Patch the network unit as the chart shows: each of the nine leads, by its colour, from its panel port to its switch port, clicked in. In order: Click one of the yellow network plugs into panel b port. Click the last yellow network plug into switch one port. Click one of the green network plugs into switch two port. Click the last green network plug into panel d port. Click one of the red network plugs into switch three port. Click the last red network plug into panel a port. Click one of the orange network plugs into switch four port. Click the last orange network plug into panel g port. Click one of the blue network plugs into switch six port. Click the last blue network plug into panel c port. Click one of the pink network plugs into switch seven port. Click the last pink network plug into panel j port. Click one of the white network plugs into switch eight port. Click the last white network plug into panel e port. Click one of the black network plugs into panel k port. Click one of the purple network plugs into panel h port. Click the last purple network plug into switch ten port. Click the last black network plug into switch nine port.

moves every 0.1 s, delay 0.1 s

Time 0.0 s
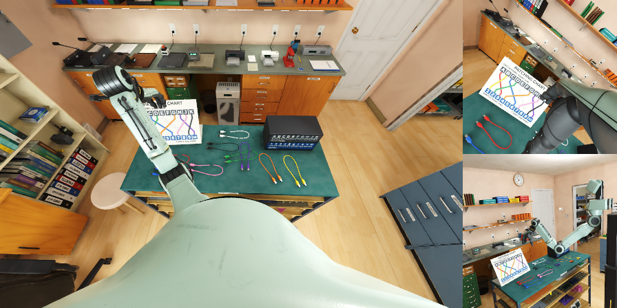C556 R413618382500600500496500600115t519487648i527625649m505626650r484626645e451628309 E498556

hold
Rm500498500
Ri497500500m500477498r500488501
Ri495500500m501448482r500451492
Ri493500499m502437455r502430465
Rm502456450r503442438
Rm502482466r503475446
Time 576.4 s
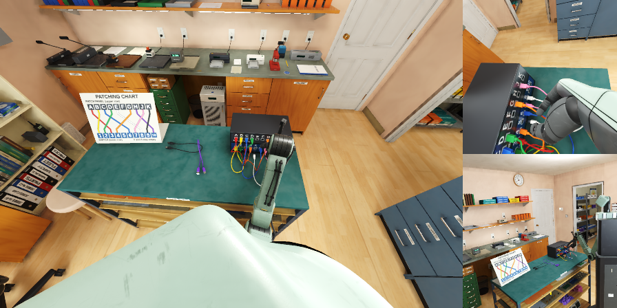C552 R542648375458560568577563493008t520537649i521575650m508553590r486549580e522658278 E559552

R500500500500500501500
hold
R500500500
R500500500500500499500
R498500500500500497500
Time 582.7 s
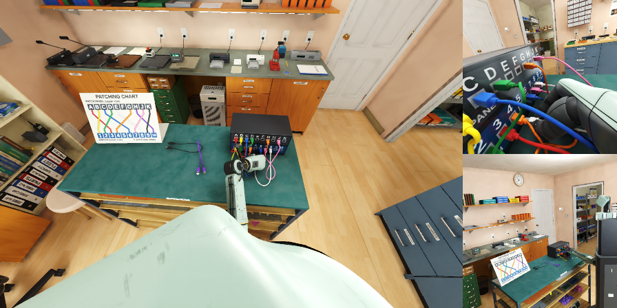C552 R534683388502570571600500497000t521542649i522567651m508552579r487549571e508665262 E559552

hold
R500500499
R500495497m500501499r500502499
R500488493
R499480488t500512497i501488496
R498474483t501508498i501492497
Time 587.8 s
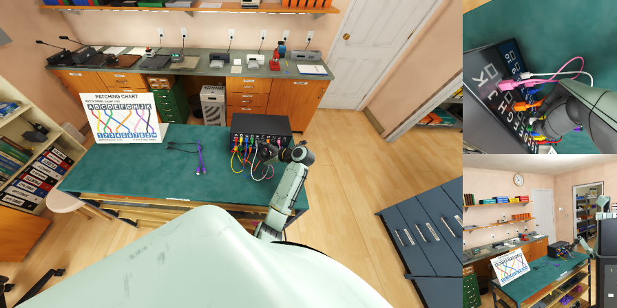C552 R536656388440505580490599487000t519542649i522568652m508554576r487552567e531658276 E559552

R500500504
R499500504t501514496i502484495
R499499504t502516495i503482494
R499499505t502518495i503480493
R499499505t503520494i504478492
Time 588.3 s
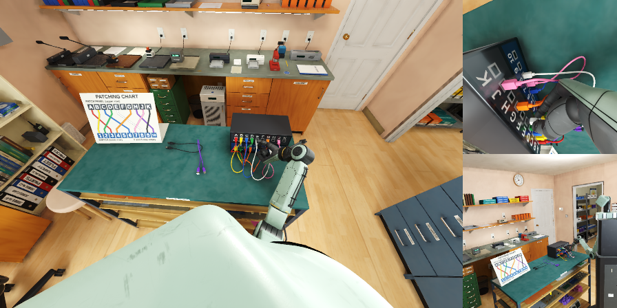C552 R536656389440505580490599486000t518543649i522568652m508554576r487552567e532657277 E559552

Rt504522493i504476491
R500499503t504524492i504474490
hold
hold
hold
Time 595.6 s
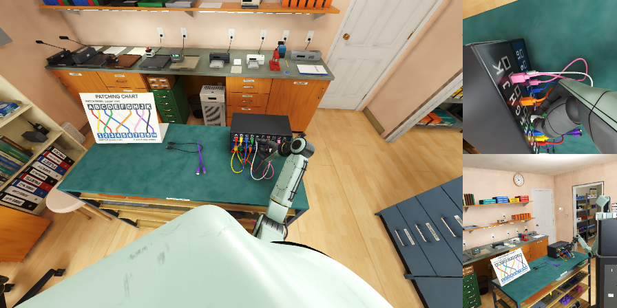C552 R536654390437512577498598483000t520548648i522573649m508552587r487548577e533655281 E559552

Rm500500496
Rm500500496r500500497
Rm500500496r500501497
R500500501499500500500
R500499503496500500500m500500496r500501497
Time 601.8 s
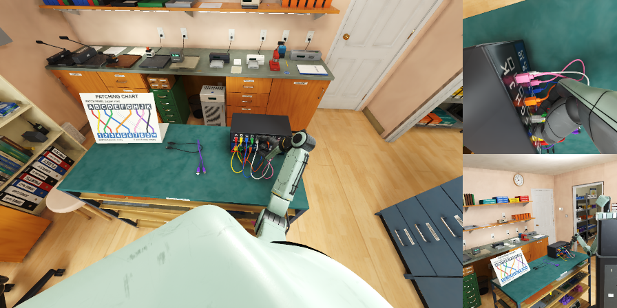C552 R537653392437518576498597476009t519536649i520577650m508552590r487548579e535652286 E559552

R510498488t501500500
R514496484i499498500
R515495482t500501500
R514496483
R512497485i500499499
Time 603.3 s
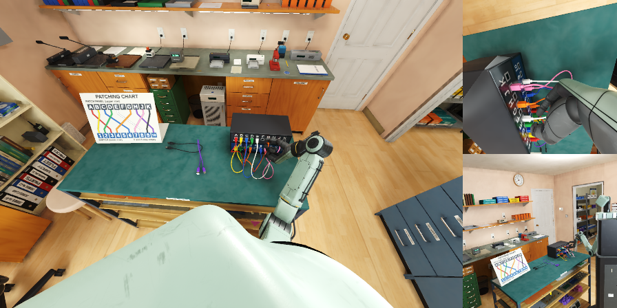C552 R544646382433516573502598480009t519536649i521575650m508553590r487548579e539653283 E559552

R472478510510489493500
R466482509510488492500
R462487508509488492500
R459492507509488492500
R458496506510488492500
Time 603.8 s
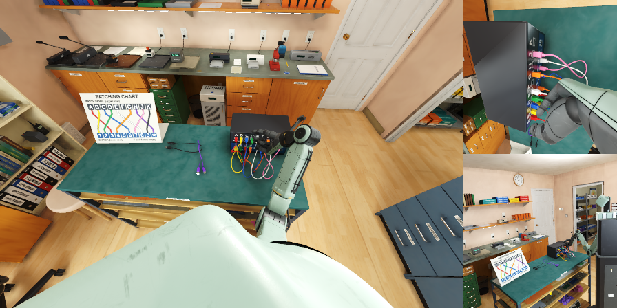C552 R527635386421514560517599500009t519536649i521575650m508553590r487548579e535651288 E559552

R457500504510487493500
R457503502510487493500
R458505501510488494500
R459507501510488495500
R461509501511487495500
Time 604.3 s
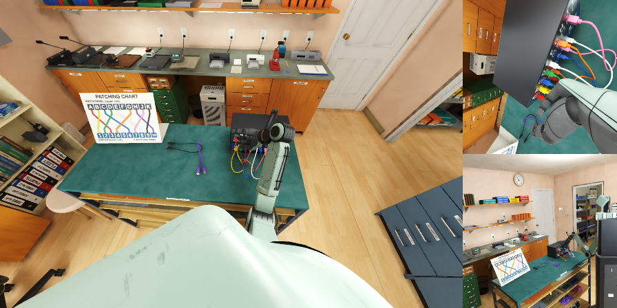C552 R502636388411516542528593524009t519536649i521575650m508553590r487548579e525653288 E559552

R463511500511487496500
R464512500511487496500
R464514501512488496500
R464515503512489496500
R464517504512489496500
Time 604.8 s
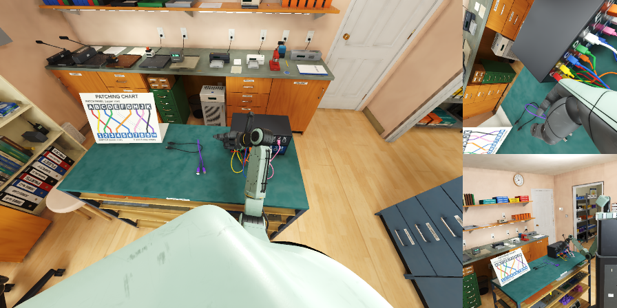C552 R481642387404518522526582550009t519536649i521575650m508553590r487548579e517656285 E559552

R464518507513490494500
R465518510513491493500
R466518512512492491500
R467518515512494490500
R468516516512495489500
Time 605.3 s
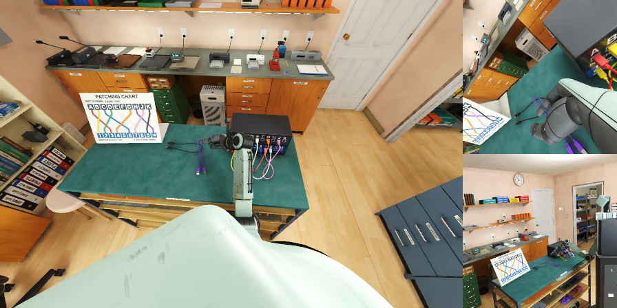C552 R461653391404527507523565573009t519536649i521575650m508553590r487548579e510657284 E559552

R469515516512495488500
R470513515512495488500
R470511514512495489500
R470509513512494489500
R470509510512493489500
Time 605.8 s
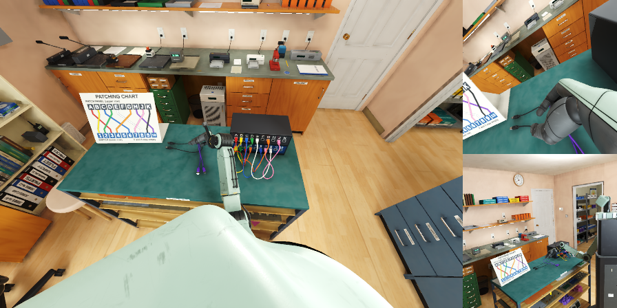C552 R443661399411545504525541588008t519536649i521575650m508553590r487548579e502654288 E559552

R471509509512492490500
R471509507512492490500
R472508506511493490500
R473507505511493491500
R476507504510494492500
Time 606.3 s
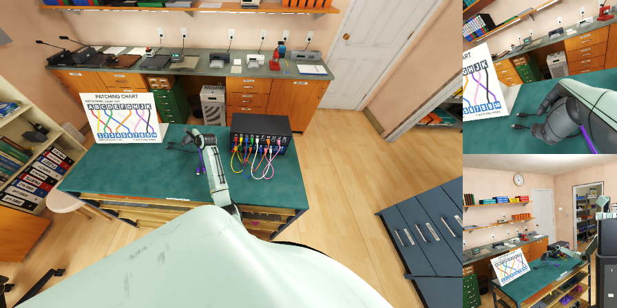C552 R427667404421562503516516597008t519536649i521575650m508553590r487548579e494651291 E559552

R480505504508495493500
R485503503506497494500
R490502501504498496500
R495502500502499498500
R499500501
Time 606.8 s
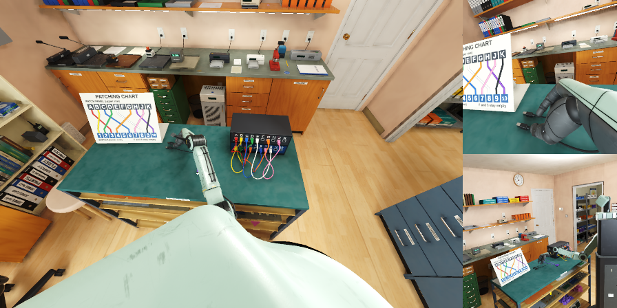C552 R417670405429570505507501600008t519536649i521575650m508553590r487548579e489649293 E559552

hold
hold
R495503500500501500500t500498500i500503500
R489508500500502500500
R483512501500504500500
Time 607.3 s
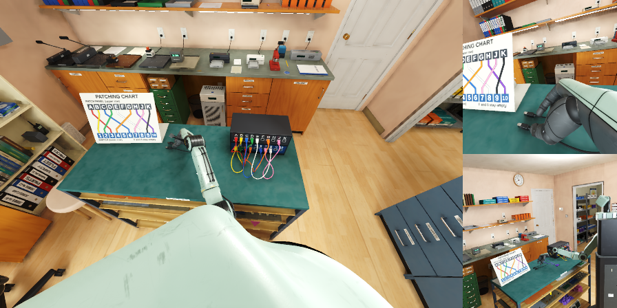C552 R415672406430571506508500600010t519535649i521576649m508553590r487548579e488649293 E559552

R480515502500505500500
R481517501500504500500
R484518501500503500500
R489516501
R494512501
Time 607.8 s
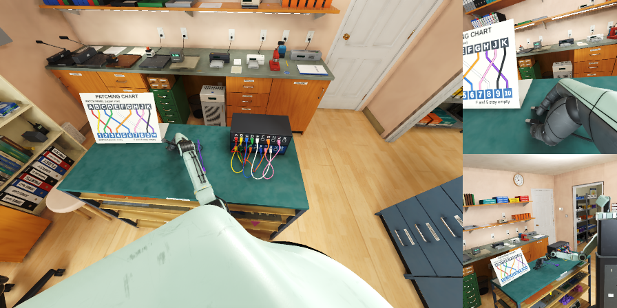C552 R406681407430571510515501599012t519534649i521578650m508553590r487548579e483647293 E559552

R498507500
hold
hold
Rt499503500i500499500
Rt499505500i500497500
hold
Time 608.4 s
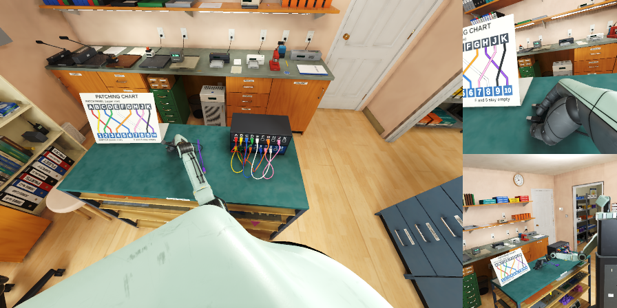C552 R405683407430571510515501599010t521536649i521577650m508553590r487548579e482646294 E559552

Rt499504500i500497501
Rt499504500i500497501
Rt498504500i500496500
Rt498505500i500494500
Rt498505500i500494500
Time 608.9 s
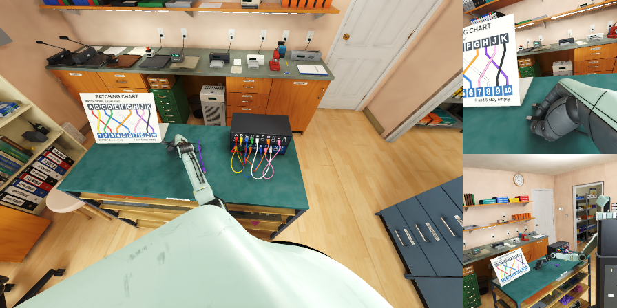C552 R405683407430571510515501599002t521541649i521572650m508553590r487548579e482646294 E559552

Rt498501499i500498499
Rt499506498i501495498m500500499r500500499
Rt500511496i502490496m500500496r500500497
Rt500514496i502488496r500500496
Rm500500496r500500496
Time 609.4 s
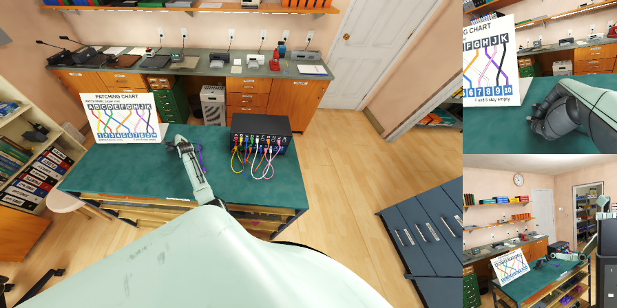C552 R405683407430571510515501599000t521543649i522569650m508553587r487548577e482646294 E559552

Ri502488496m500500496r500500497
Rr500500497
Rm500500496r500501497
hold
R500495501m500500496r500501497
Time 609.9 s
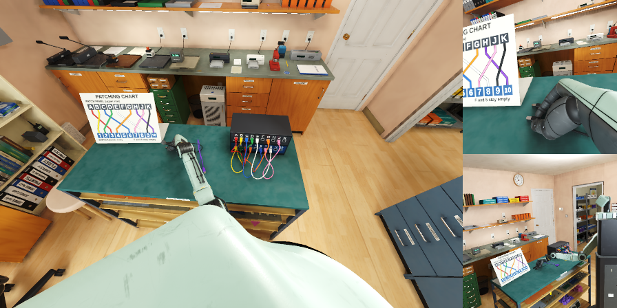C552 R405683407430571510515501599000t521544649i522569650m508553581r487549572e482647294 E559552

R500485501
R501473500t500508497i501491497m500500497r500501497
R504464499500501501500t500505498i501495498m500501497
R508458500499501502500t500506498i501494498m500501499r500501499
R512454500498501504500t500508498i501493498
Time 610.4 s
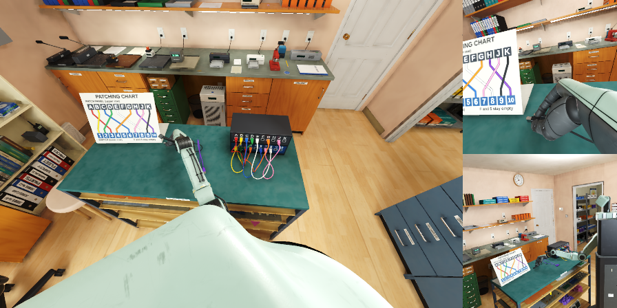C552 R406670407430570511516501599000t521543648i522570650m508554577r487550568e483646294 E559552

R513451500498501505500t500509498i501491498r500501500
R513450499498500505500t501510497i501490497m500500499
R512449499497500505500t501511496i502488496
R511448499497501505500t501512496i502487496r500500499
R510448499498501505500
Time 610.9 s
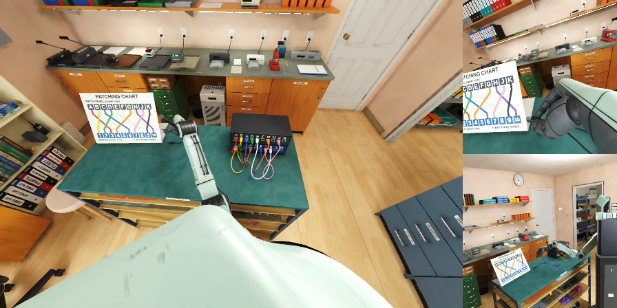C552 R413643406424564510518506598000t520544648i522569650m508554576r487551568e484644298 E559552

R510449498498500505500
R510448498498500506500t502512496
R510448498498500506500
R509449498498501505500
R509449497498501505500
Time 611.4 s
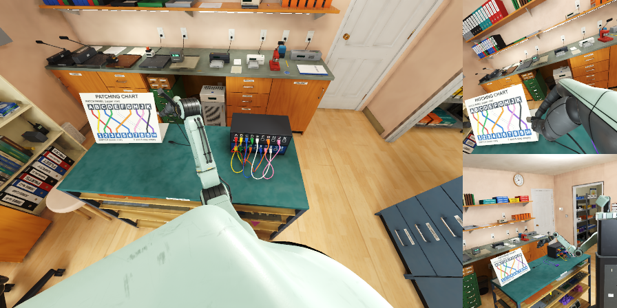C552 R418614405418556509519512597000t521544648i521569650m508554576r487551567e485638306 E559552

R509449496498501505500
R510449496498501506500
R511449495498501506500t501510497i502490496
R511450494497501506500t501511497i502488496
R512450492497501507500t501510497i501490496
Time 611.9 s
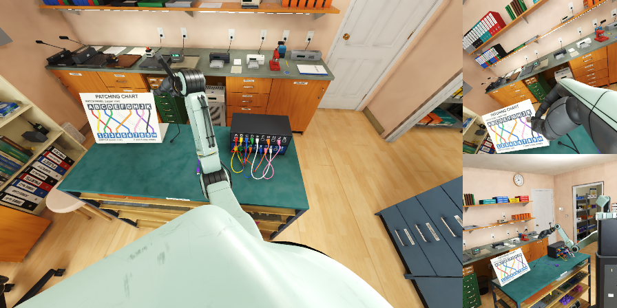C552 R423585403412547510520517596000t521544648i522570650m508554576r487551567e485627316 E559552

R514451490497501507500t502512497i502488496
R517454487496502508500t502512496
R521457484495502510500
R526466482493502512500
R530480479492503514500
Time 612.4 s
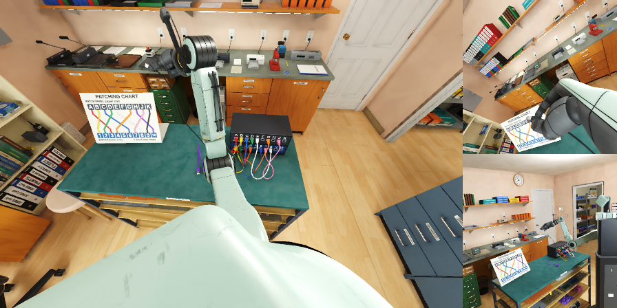C552 R433559396406533511520528594000t521544648i522570650m508554576r487551567e489615325 E559552

R531494479491503515500
R531505479490503515500
R531510479490503515500
R530512478490503515500
R530511478490503514500
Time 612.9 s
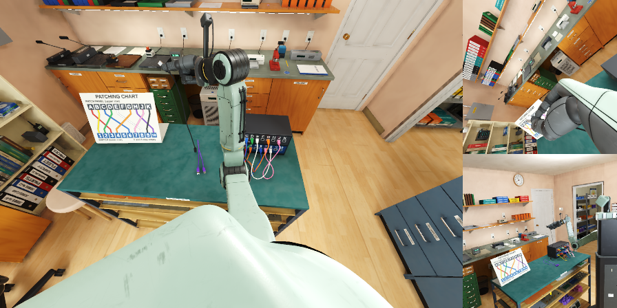C552 R449558384401507515516550585000t521544648i522570650m508554576r487551567e502623323 E559552

R531509477490503514500
R532508476490503515500
R532508476490503515500
R531509476490503514500
R530509476490503514500
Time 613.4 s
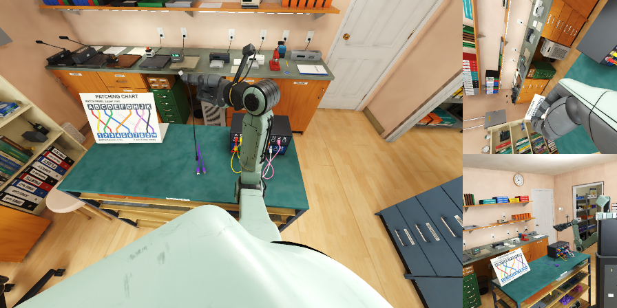C552 R467561371404484523506568573000t521544648i522570650m508554576r487551567e515635313 E559552

R529509476490503515500
R529509476491503514500
R526509478492503513500
R522507482492502511500
R517506486494502509500
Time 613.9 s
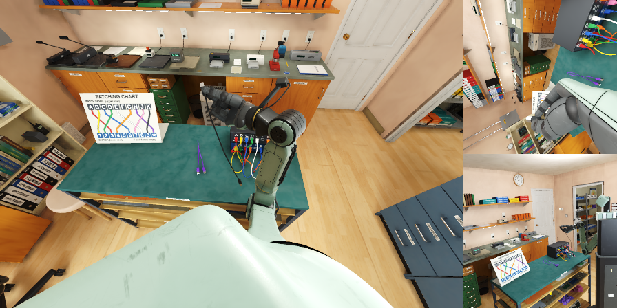C552 R482565359413465534491580560000t521544648i522570650m508554576r487551567e526646299 E559552

R512504489496501507500
R507502493497500504500t502510497i501489496
R504501497t502506499i500493498
Rt501504499i500494498m500500501r500500501
R500500501t501505499r500500502
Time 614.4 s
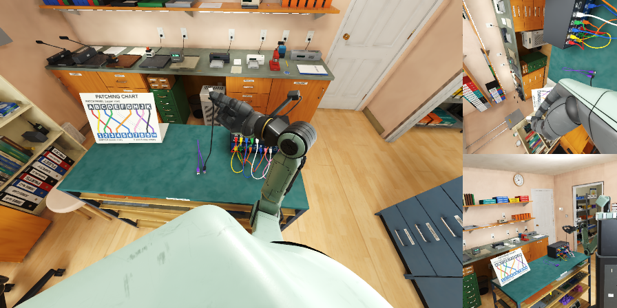C552 R488566355417460538486582555000t522543649i521570650m508554576r487551567e530649293 E559552

Rm500499502
hold
hold
hold
hold
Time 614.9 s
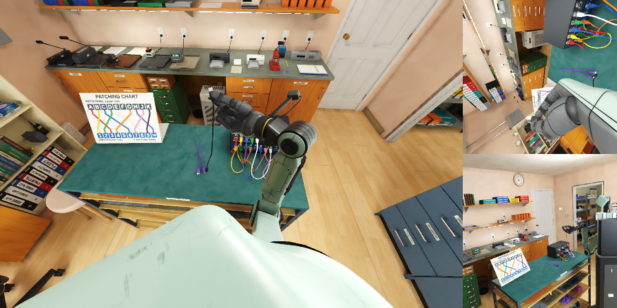C552 R488566355417460538486582555000t521543649i521570650m508553578r487551569e530649293 E559552

hold
hold
hold
hold
hold
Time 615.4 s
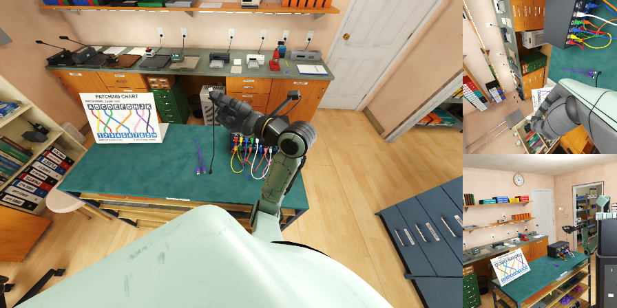C552 R488566355417460538486582555000t521543649i521570650m508553578r487551569e530649293 E559552

hold
hold
hold
hold
hold
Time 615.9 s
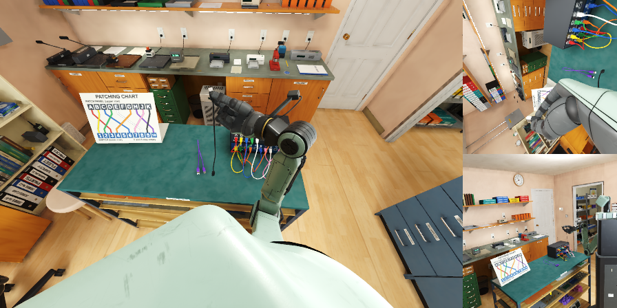C552 R488566355417460538486582555000t521543649i521570650m508553578r487551569e530649293 E559552

hold
hold
hold
hold
hold
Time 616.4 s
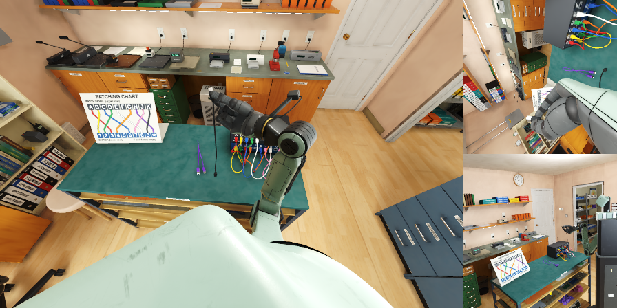C552 R488566355417460538486582555000t521543649i521570650m508553578r487551569e530649293 E559552

hold
hold
hold
hold
hold
